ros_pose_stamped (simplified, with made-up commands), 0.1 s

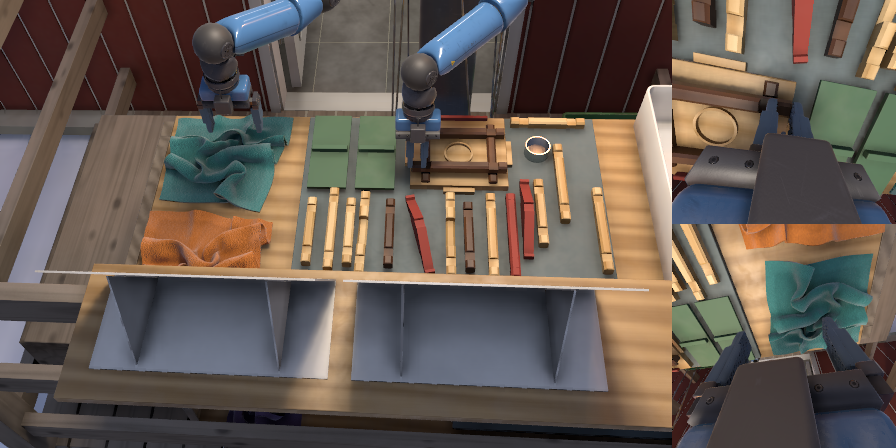R 468 -470 218, 0 0 -100, 0 -100 0, 94. L 444 -85 76, 24 0 -97, 0 -100 0, 19. Base. Camera 1501 -99 1366, -56 -10 -82, -7 99 -7
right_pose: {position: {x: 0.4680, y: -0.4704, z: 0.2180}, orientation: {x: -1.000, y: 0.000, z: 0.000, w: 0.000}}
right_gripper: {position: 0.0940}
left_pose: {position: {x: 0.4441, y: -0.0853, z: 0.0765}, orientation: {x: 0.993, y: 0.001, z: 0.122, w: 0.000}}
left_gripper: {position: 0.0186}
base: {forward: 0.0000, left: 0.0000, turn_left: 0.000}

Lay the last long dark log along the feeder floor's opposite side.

left_pose: {position: {x: 0.4434, y: -0.0848, z: 0.0694}, orientation: {x: 0.993, y: 0.000, z: 0.122, w: 0.000}}
left_gripper: {position: 0.0000}
